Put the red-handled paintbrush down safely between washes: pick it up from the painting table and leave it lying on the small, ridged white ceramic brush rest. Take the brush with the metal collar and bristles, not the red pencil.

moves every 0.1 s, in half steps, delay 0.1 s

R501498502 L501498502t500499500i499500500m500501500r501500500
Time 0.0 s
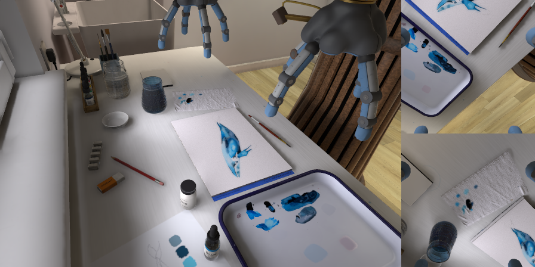C539 R497569455500600500535500406195t500390679i609500679m500609679r391500679e535503552 L562565359500600500465500594195t500610679i610500679m500390679r390500679e665501349

L501498511500504500500t500494500i494500500m500506500r506500500
L500498523500510500500t500488500i488500500m500512500r512500500
L499498539500518500500t500489500i488500500m500512500r512500500
L501498554500526500500t500491500i489500500m500511500r511500500e484496491
L500498565500530500500t500495500i489500500m500511500r511500500e481494488
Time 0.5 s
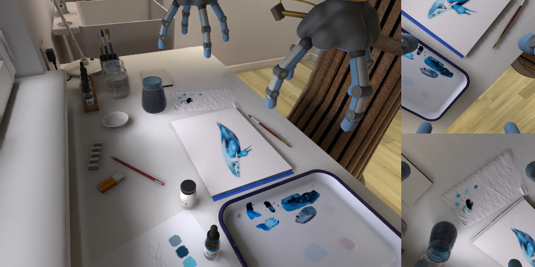C539 R497569455500600500535500406195t500390679i609500679m500609679r391500679e535503552 L561565367500600500478500598172t500596679i596500679m500404679r404500679e664500348

L499498568500530500500t500495500i489500500m500511500r511500500e476496491
R501500502 L499498568500530500500t500494500i489500500m500511500r511500500e471500492
L499500568500532500500t500493500i489500500m500511500r511500500e469500493
L499498568500532500500t500492500i489500500m500511500r511500500e468500495
L498498564500530500500t500492500i488500500m500511500r511500500e466500496
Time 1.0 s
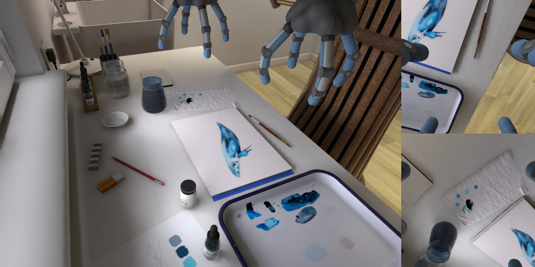C539 R497570455500600500535500406195t500390679i609500679m500609679r391500679e535503552 L560565384500600499506501600148t500588679i581500679m500419679r419500679e658500346

L499500552502524501500t500491500i488500500m500512500r512500500e471502498
L499498537502516501500t500491500i488500500m500512500r512500500e480502498
L501498523500510500500t500491500i488500500m500512500r512500500
Lt500491500i488500500m500512500r512500500
Lt500490500i488500500m500512500r512500500
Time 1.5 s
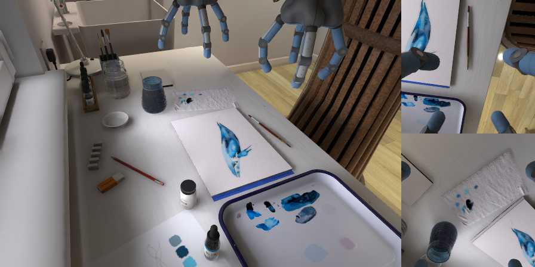C539 R497570455500600500535500406195t500390679i609500679m500609679r391500679e535503552 L560565394500600499523501597114t500572679i561500679m500439679r439500679e652500346

Lt500488500i488500500m500512500r512500500
Lt500488500i487500500m500513500r513500500
Lt500488500i487500500m500513500r513500500
Lt500487500i487500500m500513500r513500500
L501496502t500487500i487500500m500513500r513500500
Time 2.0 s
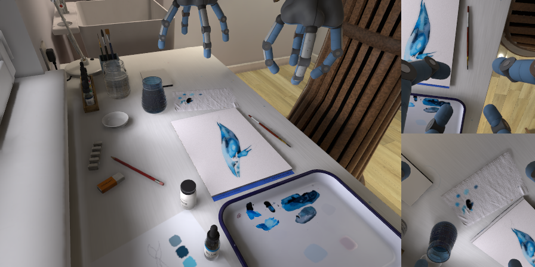C539 R497570455500600500535500406195t500390679i609500679m500609679r391500679e535503552 L560565394500600499523501597080t500556679i544500679m500455679r455500679e652500346

Lt500487500i487500500m500513500r513500500
Lt500487499i494500499m500506499r506500499
Lt500487499i495500499m500505499r505500499
Lt500497500i497500499m500503499r503500499
Lt500493497i484500494m500516494r516500494
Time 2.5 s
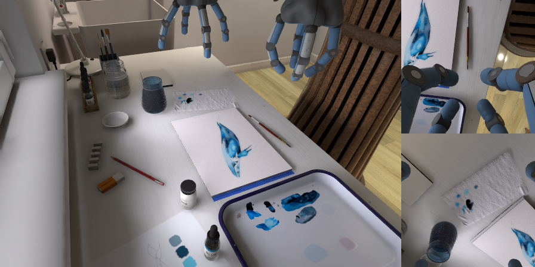C539 R497570455500600500535500406195t500390679i609500679m500609679r391500679e535503552 L560565394500600499523500597047t500535679i531500679m500468679r468500679e652500346

L501500502t500498500i499500500m500501500r501500500
L501502502t500496500
R501498502e496506499 L501506502t500499502i507500503e498510499
Re494512498 L502512501t500499500i498500500m500502500r502500500e498516499
R502496501e492516500 L502518501t500489494i482500491m500518491r518500491e498520499
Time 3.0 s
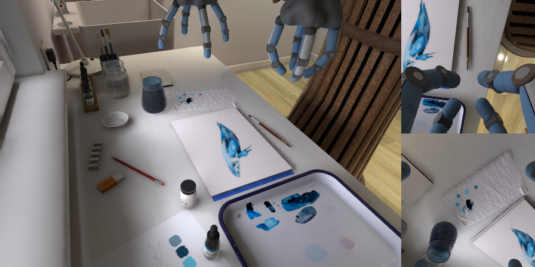C539 R497570455500600500535500406195t500390679i609500679m500609679r391500679e535505552 L560567394500600499523500597040t500531679i528500678m500471678r471500678e652501346

Re490516499 L501522502t500499500i501500500m500499500r499500500e498524499
Re490520499 L501526502t500501502e498528501
Re488524499 L501528502i511500505m500489505r489500505e498532501
Re488526499 L501532502e498536499
Re486528498 L502536501e498538499
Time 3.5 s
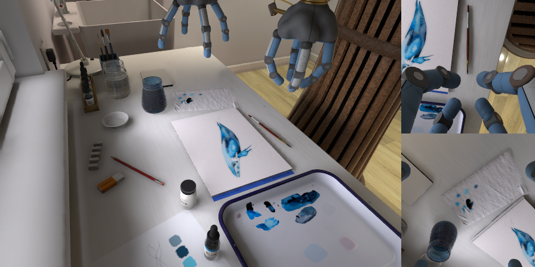C539 R497569455500600500535500406195t500390679i609500679m500609679r391500679e533509552 L560574394500600499523500597039t500530679i528500678m500471678r471500678e652507346

Re486528498 L502538501e498540499
Re487528496 L501538502e499540502
Re487526496 L501540502e499540502
Re485526495 L502540501e500538500
Re485528495 L502540501e498540499
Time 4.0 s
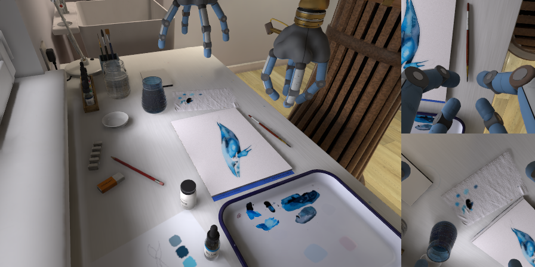C539 R497569455500600500535500406195t500390679i609500679m500609679r391500679e530517552 L560585394500600499523500597039t500530679i529500679m500471679r471500679e652518346

Re485528495 L501538502e498542499
Re485528495 L501536502e498542501
Re485526495 L501534502e498540499
Re485526494 L501532502e496538499
R501500502e485524494 L502528501e496536499
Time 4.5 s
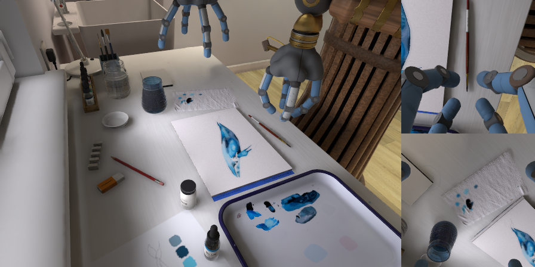C539 R497569455500600500535500406195t500390679i609500679m500609679r391500679e526527551 L560597394500600499523500597039t500530679i529500679m500471679r471500679e652531346

Re489520495 L502524501e498530499
Re491514495 L502520501e498522499
Re493508496 L501514502e498516499
L501510502e498512501
Le498506501
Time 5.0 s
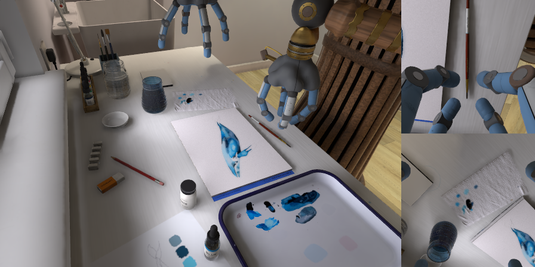C539 R497569455500600500535500406195t500390679i609500679m500609679r391500679e524531551 L560602394500600499523500597039t500530679i529500679m500471679r471500679e652537346

hold
hold
L502504501t500499499
L500516500t500494499i495500500m500504500r504500500
L498528501500502500500t500495500e507518519
L498538501t500496500i495500500m500505500r505500500e513528533
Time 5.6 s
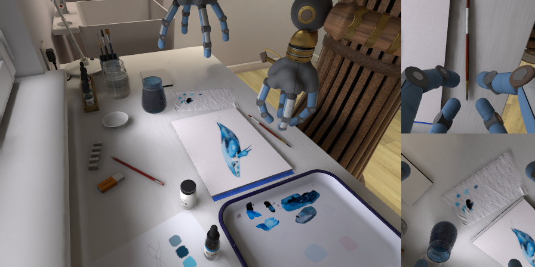C539 R497569455500600500535500406195t500390679i609500679m500609679r391500679e524531551 L560605394501600499523500597035t500527678i527500679m500472679r472500679e652539348

L499544502499502502500t500496500i495500500m500505500r505500500e510522528
L500536500t500496500i496500500m500505500r505500500e508514521
R502500501 L500524500t500497499i495500498m500505498r504500498e506516523
L501516502500500500500t500490495i484500492m500516492r516500492e506516523
L502514501t500498499i496500498m500503498r503500498e506514523
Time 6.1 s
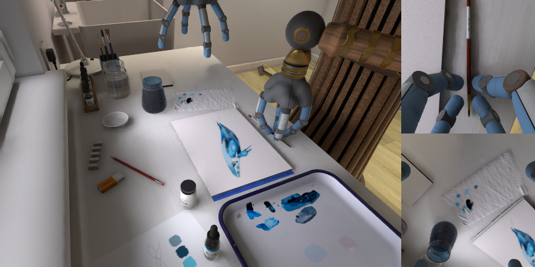C539 R497569455500600500535500406195t500390679i609500679m500609679r391500679e524531550 L559614394500600500525500597021t500521678i520500678m500479678r479500678e656544354

L501508502t500494497i491500496m500509496r509500496e502510515
Lt500492495i488500493m500512493r512500493
Lt500492496
Lt500497499i494500497m500506497r506500497
Lt500502501i500499500m500500501r500499500
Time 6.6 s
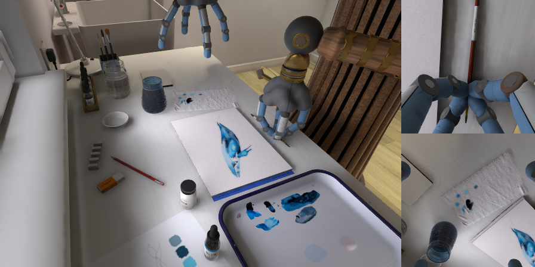C539 R497569455500600500535500406195t500390679i609500679m500609679r391500679e524531550 L559616394500600500525500597003t500512674i510501673m500489673r489500673e656545356

Lm500501500
Lt500501501r501500500
Li498499499
hold
hold
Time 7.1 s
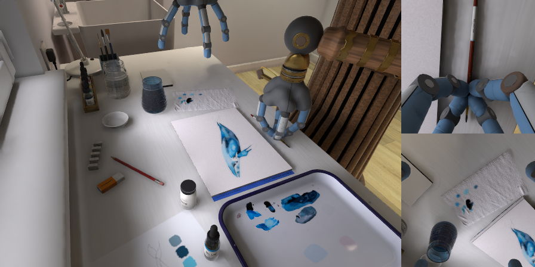C539 R497569455500600500535500406195t500390679i609500679m500609679r391500679e524531550 L559616394500600500525500597006t500514675i512501674m500488674r488500674e656545356

hold
Lt500504504i506499505m500494505r494500505
Lt500502504i504499505m500496505r496500505
Lt500501504i502500504m500498504r498500504
Lt500498502i498500502m500502502r502500502
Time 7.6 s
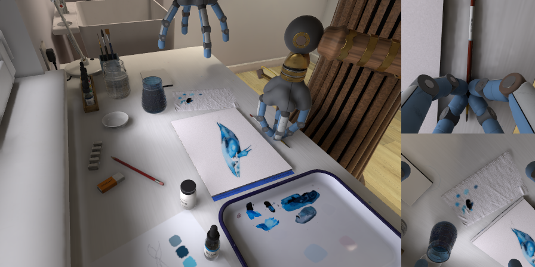C539 R497569455500600500535500406195t500390679i609500679m500609679r391500679e524531550 L559615394500600500525500597008t500514677i514500678m500486678r486500678e656545356

Lt500497501i497500501m500503501r503500501
Lt500496500i496500500m500505500r504500500
Lt500495500i494500500m500506500r506500500
Lt500494499i494500499m500506499
Lt500497498i497500498m500504498r503500498
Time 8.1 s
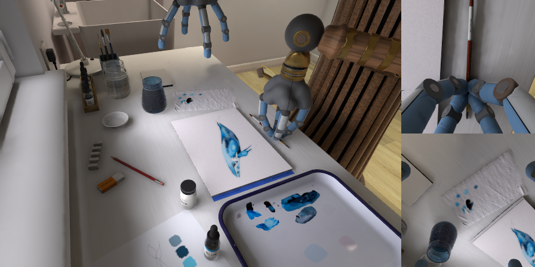C539 R497570455500600500535500406195t500390679i609500679m500609679r391500679e524531550 L559615394500600499525501597003t500511680i511500680m500488680r488500680e656545356

Lt500494496i492500495m500509495r509500495
Lt500493496i490499494m500510494r510500494
hold
L502506501i491499495
L502498501t500493496i490499494m501510494r510501494
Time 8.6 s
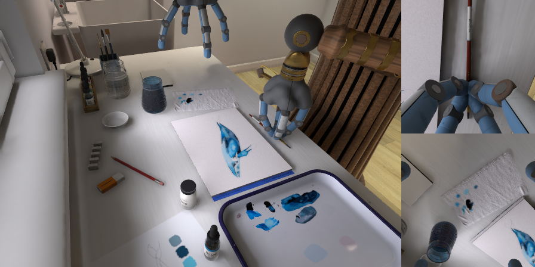C539 R497570455500600500535500406195t500390679i609500679m500609679r391500679e524531550 L559615394500600499525500597000t500510679i510501679m499490679r489499679e656545356

L502486501i489499494m501511494r511501494
L502472501t500492495i488499493m501512493r513501493
L501464502t500491495i487499492m501513492r514501492
L501468502i485499491m501515491r515501491e491498495
L501478502t500490494m501516490r516501490
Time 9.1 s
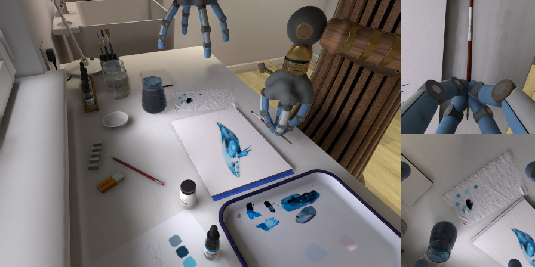C539 R497569455500600500535500406195t500390679i609500679m500609679r391500679e524531550 L559609394500600500525500597000t500509679i510501679m499490679r490499679e656545356

L500488500i484499490
hold
hold
hold
Le501506511
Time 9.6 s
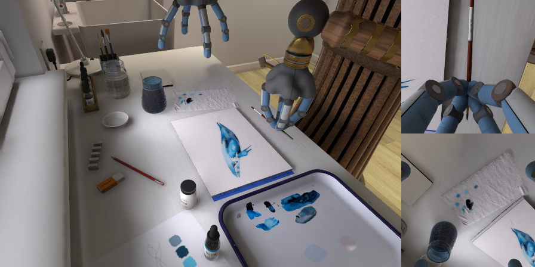C539 R497569455500600500535500406195t500390679i609500679m500609679r391500679e524531550 L559607394500600500525500597000t500509679i509501679m499491679r490499679e656545355

Le508518529
Le510526545
Le509528548
Le507526548
Le505526547
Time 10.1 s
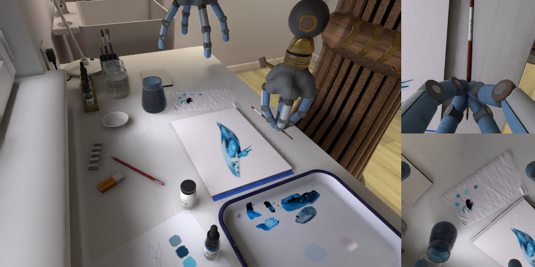C539 R497569455500600500535500406195t500390679i609500679m500609679r391500679e524531550 L559607394500600500525500597000t500509679i509501679m499491679r490499679e659550366

Le505524547
Le503522547
Le501520546
Le501518546
Le499518546
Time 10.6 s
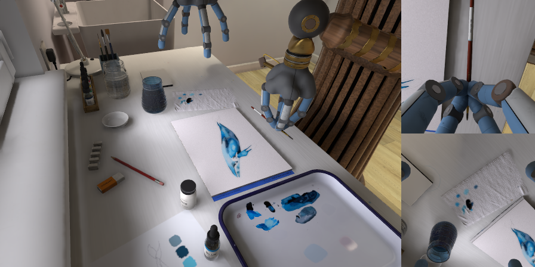C539 R497569455500600500535500406195t500390679i609500679m500609679r391500679e524531550 L559607394500600500525500597000t500509679i509501679m499491679r490499679e660555376

Le498516543
Le496514541
L500498500e494514540
L488498499500494500500e482514541
L473496494498484499500e465516540
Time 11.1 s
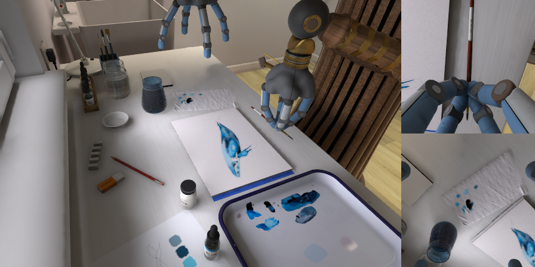C539 R497570455500600500535500406195t500390679i609500679m500609679r391500679e524531550 L559607394500600500524500597000t500509679i509501679m499491679r490499679e661559387

L457496491498476499500
L443496487500470500500
L435494487500466500500
L435494487498464501500
L437496488498464501500
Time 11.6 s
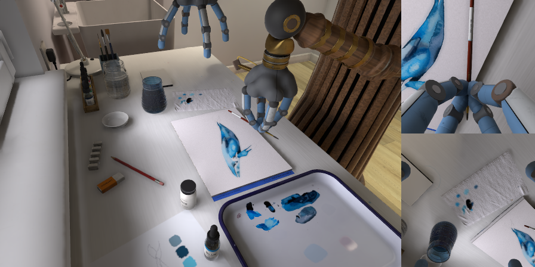C539 R497570455500600500535500406195t500390679i609500679m500609679r391500679e524531550 L542606391501600501494499600000t500509679i509501679m499491679r490499679e640564410

L437494486498464501500
L436494485498464501500
L436494485498466501500e398476585
L436494485498466501500e401470569
L435494487498464501500
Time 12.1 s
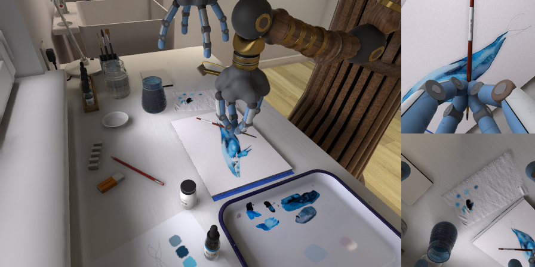C539 R497570455500600500535500406195t500390679i609500679m500609679r391500679e524531550 L524605387501600501461499592000t500509679i509501679m499491679r490499679e613559433

L434494485496464501500
L434494483496464501500
L436494483498464501500
L436494485498466501500
L436494485498466501500
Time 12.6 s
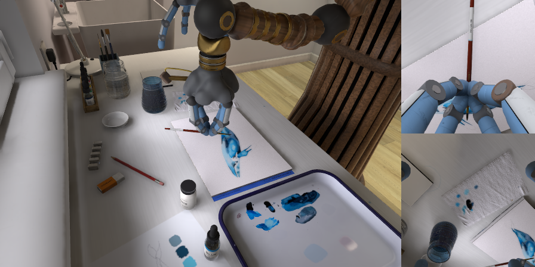C539 R497570455500600500535500406195t500390679i609500679m500609679r391500679e524531550 L505604383502600501432500574000t500509679i509501679m499491679r490499679e590549440

L439494486498466501500
L451494488497474503500
L467494490499482504500
L485496495499490502500
L496498499
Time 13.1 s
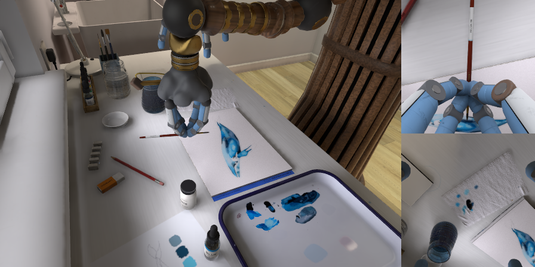C539 R497570455500600500535500406195t500390679i609500679m500609679r391500679e524531550 L494603380501600501418500557000t500509679i509501679m499491679r490499679e578541440

hold
L502500499499500502500
L502498499
hold
Re494502498 Le491500502
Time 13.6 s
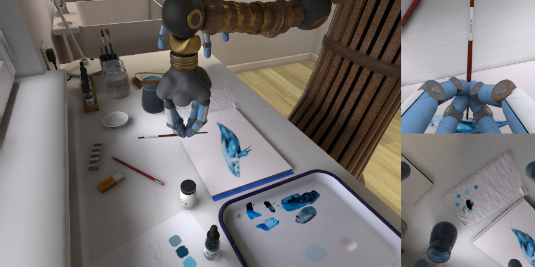C539 R497570455500600500535500406195t500390679i609500679m500609679r391500679e524531551 L493603380500600500418500557000t500509679i509501679m499491679r490499679e578541440

R502496501e490508497 Le489508501
Re489514495 Le489514501
Re488516492 Le489518501
Re486518492 Le487520500
Re483516495 Le487524500
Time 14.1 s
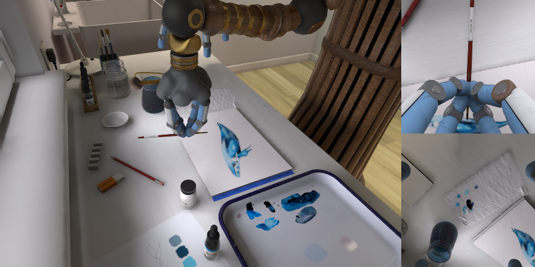C539 R497569455500600500535500406195t500390679i609500679m500609679r391500679e522534550 L493603380500600500418500557000t500509679i509501679m499491679r490499679e577544441

Re475510499 L502496499e485526500
Re468504501 Le484526499
Re468502501 Le483526501
Re468502501 Le484526499
Re470502502 Le484526499
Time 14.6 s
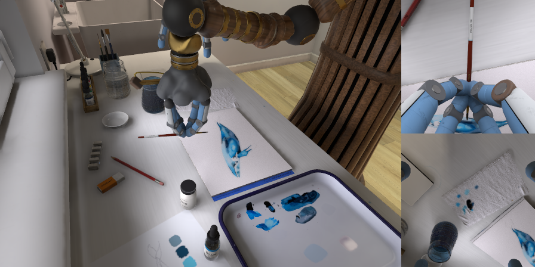C539 R497569456500600500535500406195t500390679i609500679m500609679r391500679e514538550 L493603380500600500418500557000t500509679i509501679m499491679r490499679e574554442

R502498499e473502500 Le484526499
Re475504499 L502500499e484524499
Re480504498 Le484520499
R502498499e484502499 Le486516498
Re488502499 Le488514497
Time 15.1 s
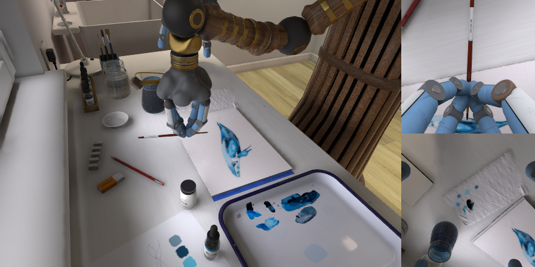C539 R497569455500600500535500406195t500390679i609500679m500609679r391500679e509538551 L493603380500600500418500557000t500509679i509501679m499491679r490499679e571560443

R502500499e490502499 Le490510497
Re494502498
R502500499
hold
hold
L490502497e484484506
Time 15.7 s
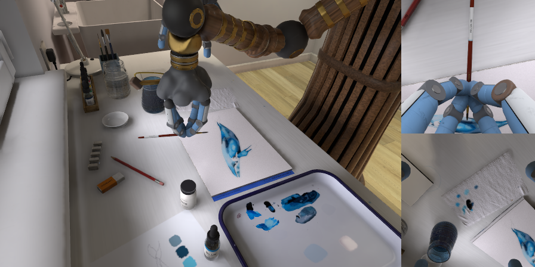C539 R497569455500600500535500406195t500390679i609500679m500609679r391500679e507539551 L493603380500600500418500557000t500509679i509501679m499491679r490499679e570563443

L474504495e470470510
L456506493499498502500e465466500
L442508491499498504500e463466485
L428510489499498504500
L417512486498498506500
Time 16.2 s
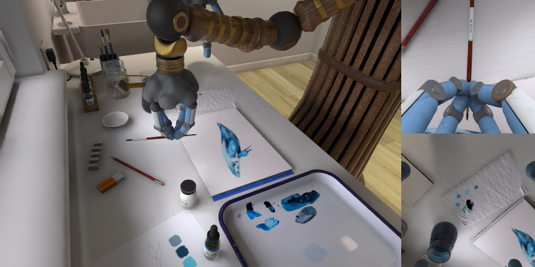C539 R497569455500600500535500406195t500390679i609500679m500609679r391500679e506539551 L482605378500600500417500556000t500509679i509501679m499491679r490499679e560554441

L413512485498498506500
L411510484498498506500
L411508484498498508500
L415506485500498508500
L427504487
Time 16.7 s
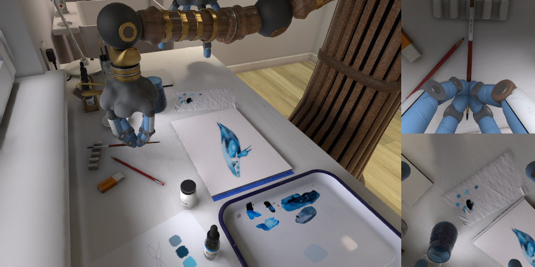C539 R497570455500600500535500406195t500390679i609500679m500609679r391500679e506539551 L459608375497600499416498555000t500509679i509501679m499491679r490499679e550542430

L439504488498500506500
L457502491498500506500
L474500495
L490498497
L498498499
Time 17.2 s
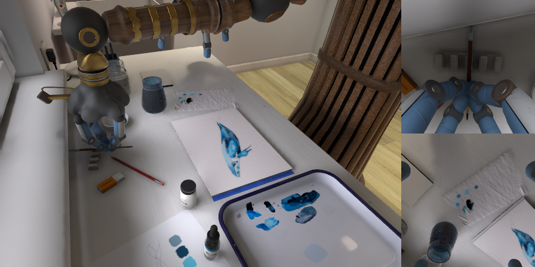C539 R497570455500600500535500406195t500390679i609500679m500609679r391500679e506539551 L443610372495600499416496554000t500509679i509501679m499491679r490499679e542529416

hold
L504498499
L504498499
L500502506
L496504513500502500500
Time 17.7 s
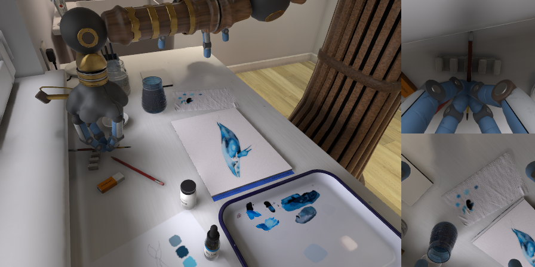C539 R497570455500600500535500406195t500390679i609500679m500609679r391500679e506539551 L442610372494600499416496554000t500509679i509501679m499491679r490499679e542529416

L499506510
L503508503
L504510499
L504508499
hold
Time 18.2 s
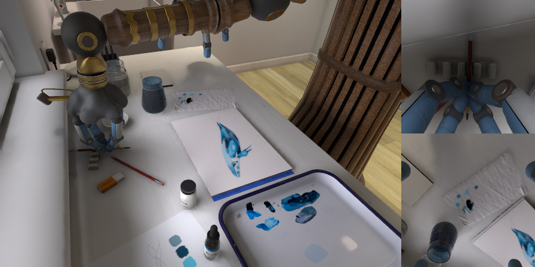C539 R497570455500600500535500406195t500390679i609500679m500609679r391500679e506539551 L441613374494600498417496555000t500509679i509501679m499491679r490499679e542529415

hold
hold
hold
hold
L507496498
hold
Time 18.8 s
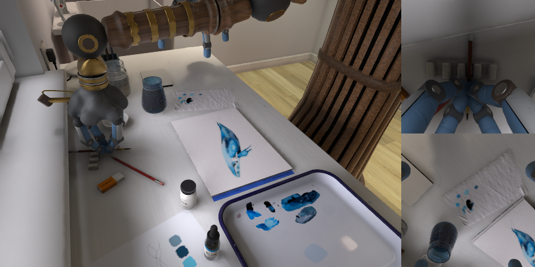C539 R497570455500600500535500406195t500390679i609500679m500609679r391500679e506539551 L441613374494600499417496555000t500509679i509501679m499491679r490499679e542529415

hold
hold
Lt500492495i486499492m501514492r514501492
Lt500498497i494499495m501506495r506501495
Lt500505500i503499499m501496499r497501499
Lt500507500i507499500m501493500r494501500
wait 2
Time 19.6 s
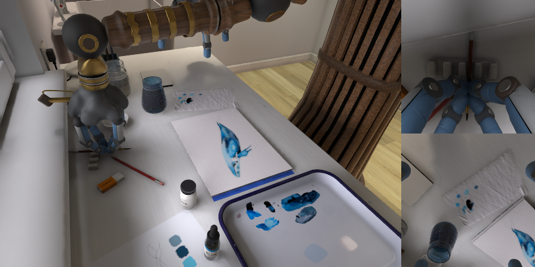C539 R497570455500600500535500406195t500390679i609500679m500609679r391500679e506539551 L441613374494600499417496555008t500515678i514501678m500486678r486499678e542529415

hold
hold
hold
hold
L506486500t500506501i506500500m500494500r494500500
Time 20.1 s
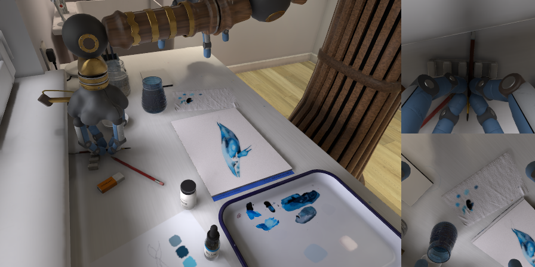C539 R497570455500600500535500406195t500390679i609500679m500609679r391500679e506539551 L442613374494600499417496555012t500516678i516500679m500484679r484500679e542529415

L508472500t500512501i512500500m500488500r488500500
L518458503t500516500i516500500m500484500r484500500
L532446505t500517500i518500500m500482500r481500500
L546440507t500518500i519500501m500481501r481500501
L553436509t500518500i519500500m500481500r481500500
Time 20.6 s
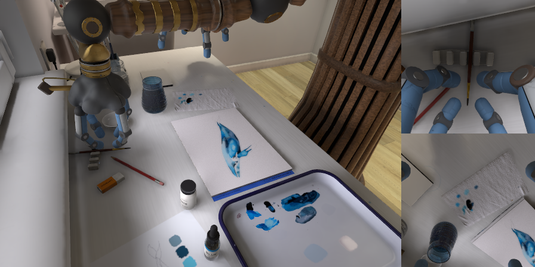C539 R497570455500600500535500406195t500390679i609500679m500609679r391500679e506539551 L445604374493600499417495555044t500533679i531500678m500469678r469500679e543532423

L550442508t500518500i519500500m500481500r481500500
L538450505t500516500i517500500m500483500r483500500
L527462502t500510500
L516474501
L508488500
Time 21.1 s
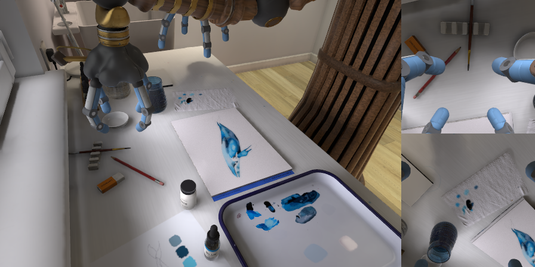C539 R497570455500600500535500406195t500390679i609500679m500609679r391500679e506539551 L456589376493600498417495555097t500559679i558500679m500442679r442500679e547537434

hold
L504498499m500499500
hold
hold
hold
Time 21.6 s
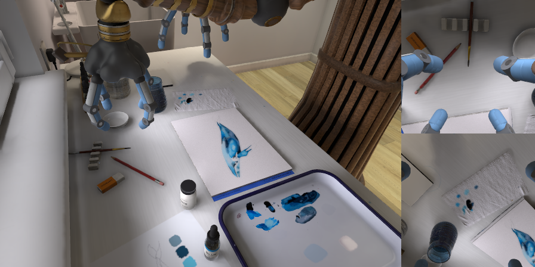C539 R497570455500600500535500406195t500390679i609500679m500609679r391500679e506539551 L457588377494600499417496555099t500560679i559500679m500441679r441500679e547537434

hold
hold
L502498499
hold
hold
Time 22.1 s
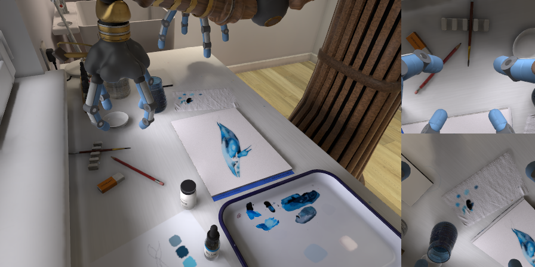C539 R497570455500600500535500406195t500390679i609500679m500609679r391500679e506539551 L457588377494600499417496555099t500560679i559500679m500440679r441500679e547537433

done
